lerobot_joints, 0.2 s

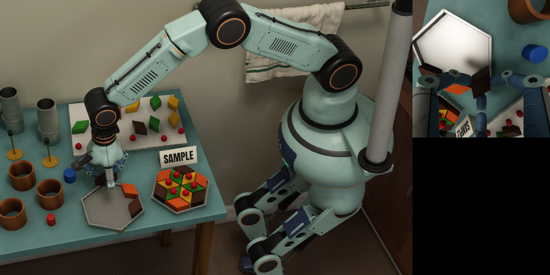R joints -7 46 76 -1 49 93, 579 79 52, 0 0 -100, 9 -100 0, 33, tips 0 -26 133, 21 12 132, -21 12 132. Torso joints 250. Base. Camera 638 1125 1248, -21 -68 -70, -97 22 8
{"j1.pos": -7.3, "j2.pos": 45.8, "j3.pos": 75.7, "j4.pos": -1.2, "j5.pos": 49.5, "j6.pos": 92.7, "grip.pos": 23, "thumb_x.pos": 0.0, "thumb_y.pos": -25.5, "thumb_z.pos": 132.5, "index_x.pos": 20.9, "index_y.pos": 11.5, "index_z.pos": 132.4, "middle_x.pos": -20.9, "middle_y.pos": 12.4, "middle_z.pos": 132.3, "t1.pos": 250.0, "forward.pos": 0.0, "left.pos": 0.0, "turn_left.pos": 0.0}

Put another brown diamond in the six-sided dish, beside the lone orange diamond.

{"j1.pos": -7.3, "j2.pos": 45.9, "j3.pos": 76.6, "j4.pos": -1.5, "j5.pos": 47.9, "j6.pos": 94.4, "grip.pos": 13, "thumb_x.pos": 0.0, "thumb_y.pos": -22.3, "thumb_z.pos": 131.3, "index_x.pos": 16.7, "index_y.pos": 8.0, "index_z.pos": 130.2, "middle_x.pos": -16.6, "middle_y.pos": 9.4, "middle_z.pos": 130.2, "t1.pos": 250.0, "forward.pos": 0.1, "left.pos": 0.0, "turn_left.pos": 0.0}
